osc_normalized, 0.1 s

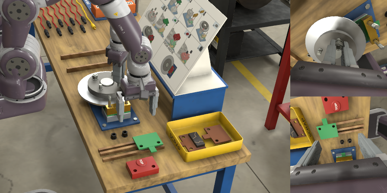R 374 -280 161, 0 0 -100, -100 4 0, 94. L 419 -21 120, 0 1 -100, -70 -71 -1, 18. Base. Camera -112 -1325 1070, 35 72 -59, 91 -40 6

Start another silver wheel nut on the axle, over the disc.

[0.000, 0.000, 0.000, 0.000, 0.000, 0.000, -0.99, 0.000, 0.001, -0.018, 0.000, 0.000, 0.000, 0.99, 0.000, 0.000, 0.000]
